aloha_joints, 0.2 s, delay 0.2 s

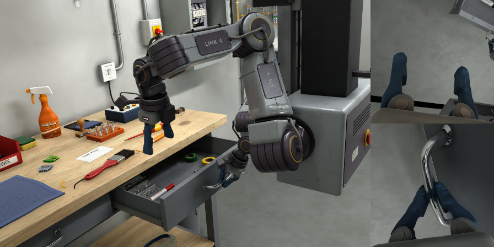R joints 99 12 63 118 58 35 99, 357 -30 45, 48 19 -85, 87 -1 49, 2. L joints 163 -18 -65 112 -73 -58 -169, 289 331 350, 10 -8 -99, 10 -99 9, 72. Torso joints 405. Base. Camera -279 898 666, 61 -72 -33, -78 -62 -9
[2.848, -0.314, -1.136, 1.947, -1.272, -1.015, -2.953, 1.00, 1.731, 0.207, 1.096, 2.067, 1.018, 0.606, 1.731, 0.03, 0.405, 0.000, 0.000, 0.000]

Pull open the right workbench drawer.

[2.847, -0.316, -1.138, 1.950, -1.271, -1.013, -2.957, 1.00, 1.744, 0.204, 1.110, 2.081, 1.040, 0.569, 1.748, 0.00, 0.405, 0.000, 0.000, 0.000]
